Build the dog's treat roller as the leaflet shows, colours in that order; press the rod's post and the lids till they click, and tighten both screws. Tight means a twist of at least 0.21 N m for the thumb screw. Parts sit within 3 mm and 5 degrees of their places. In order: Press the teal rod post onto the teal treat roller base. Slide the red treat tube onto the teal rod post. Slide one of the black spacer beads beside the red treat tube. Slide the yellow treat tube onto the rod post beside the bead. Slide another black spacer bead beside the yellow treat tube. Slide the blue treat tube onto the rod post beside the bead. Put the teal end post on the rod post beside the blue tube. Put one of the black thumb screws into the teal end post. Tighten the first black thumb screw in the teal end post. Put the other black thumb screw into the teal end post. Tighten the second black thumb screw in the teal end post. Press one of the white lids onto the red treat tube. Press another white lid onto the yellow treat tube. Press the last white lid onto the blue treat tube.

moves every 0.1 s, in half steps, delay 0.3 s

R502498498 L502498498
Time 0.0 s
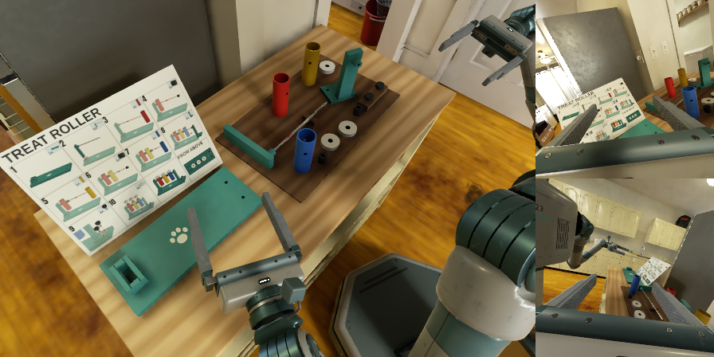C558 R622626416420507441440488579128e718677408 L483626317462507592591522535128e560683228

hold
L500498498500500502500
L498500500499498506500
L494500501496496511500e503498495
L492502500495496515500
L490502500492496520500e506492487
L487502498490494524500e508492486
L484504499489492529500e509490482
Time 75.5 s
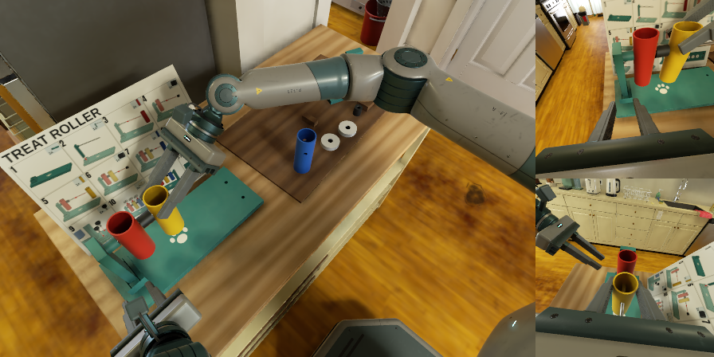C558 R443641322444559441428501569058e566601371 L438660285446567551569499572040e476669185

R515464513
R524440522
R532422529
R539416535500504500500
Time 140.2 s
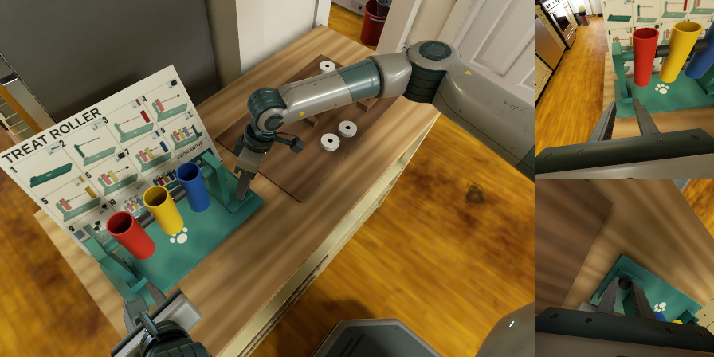C558 R484678353475596485465477409028e583605383 L438660285446567551569499572040e475670185

R501498496464620482500
R501498496466620482500
R501496496466622482500
R501496496466620480500
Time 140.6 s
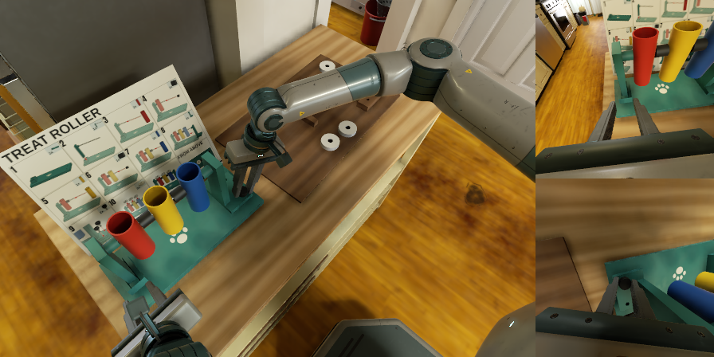C558 R484678353475596485411471463028e583604383 L438660285447567551569499572040e475670185

R499496496466620480500
R500496498468620480500e495494497
R500496498468620482500
R500496498468622482500
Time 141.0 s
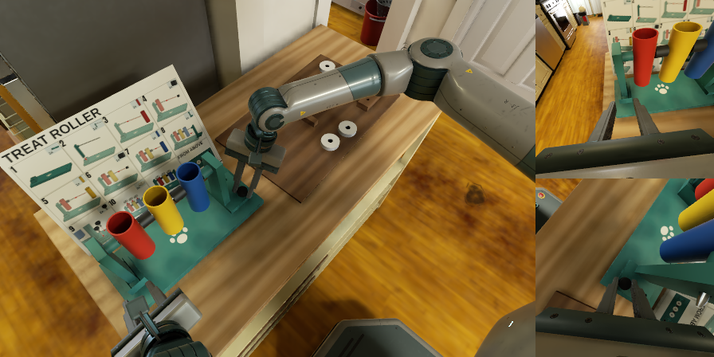C558 R484678353475595484413485548027e583604383 L438660285446567551569499572040e475670186

R500496498468622482500
R500498498466620482500
R502500498466620482500
R502500498466620482500e498500498
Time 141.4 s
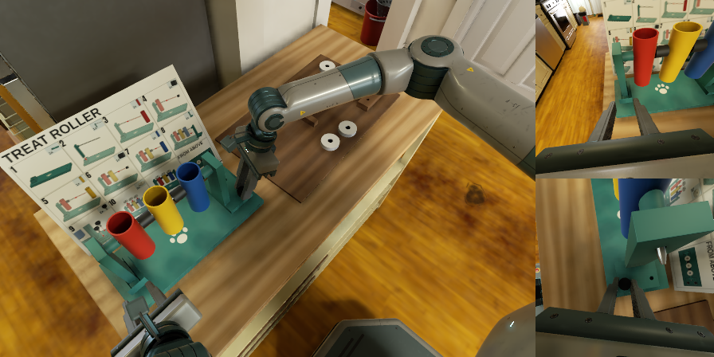C558 R484678353475595485469507595027e583603383 L438660285446567551569499572040e475670185

R502500498466620480500
R501500496466620480500
R501498496466620482500e493496497
R501498496466622482500
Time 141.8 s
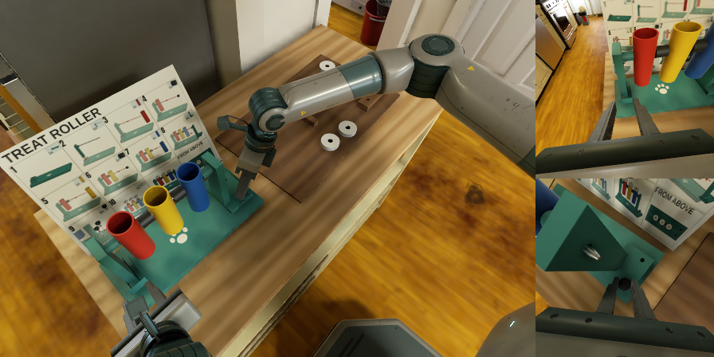C558 R484678353474595485534523591028e583602383 L438660285446567551569499572040e475670185

R501498496466620482500
R499498496466620482500
R499498496466620482500
R499496496468620482500
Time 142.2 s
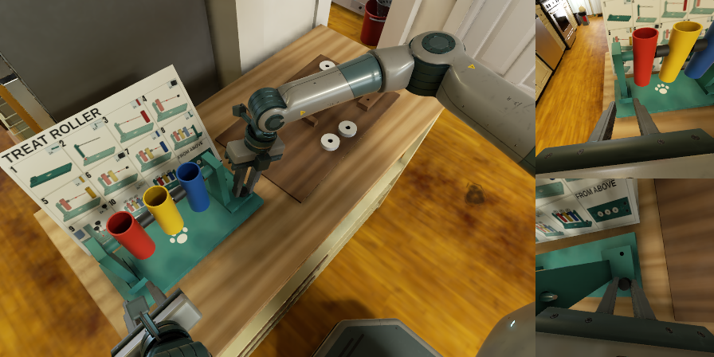C558 R484678353475596485592529528027e583601383 L438660285446567551569499572040e475670185

R500496498468620482500e493490497
R500496498468614482500
R500496498477580488500
R500494498489540494500
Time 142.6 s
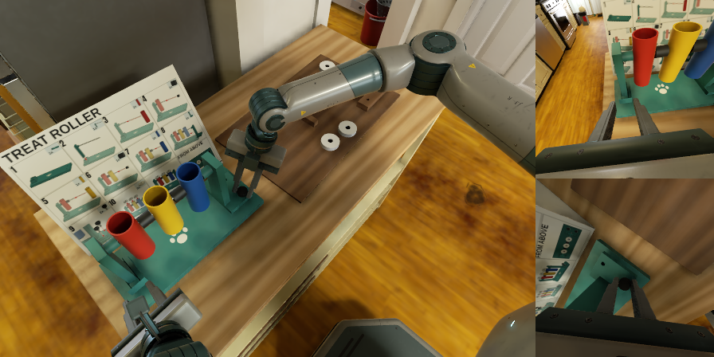C558 R484679353474596485587516453028e583600383 L438660285446567551569499572040e475670185

hold
hold
hold
R500494498500500502511
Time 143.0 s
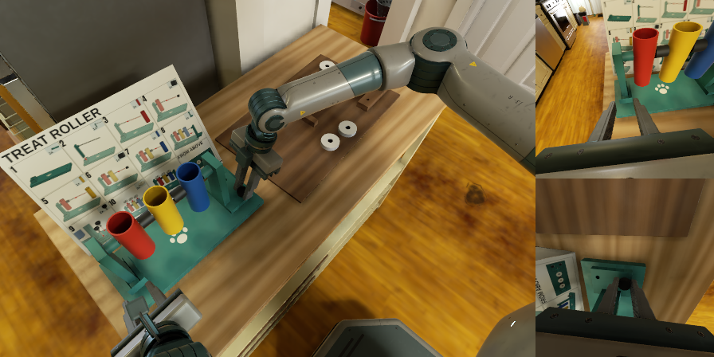C558 R484679353475596485566506425027e583599383 L438660285446567551569499572040e475670185

hold
hold
hold
R502498500500492502500
R502498500509458506500
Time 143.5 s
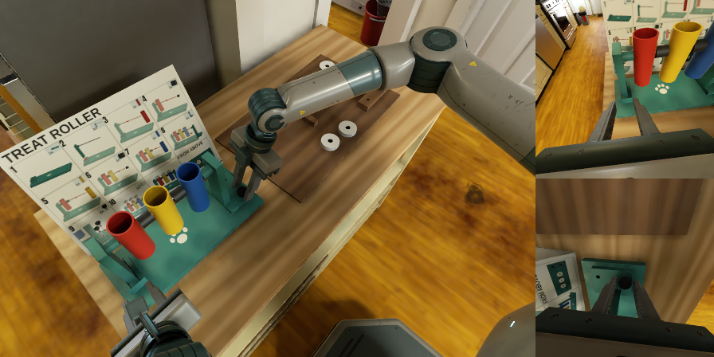C558 R484678353474596485565506425038e583598383 L438660285446567551569499572040e475670185

R502498500521418512500
R502498500530392519500
R502498500532382520500
R504498499532380520500
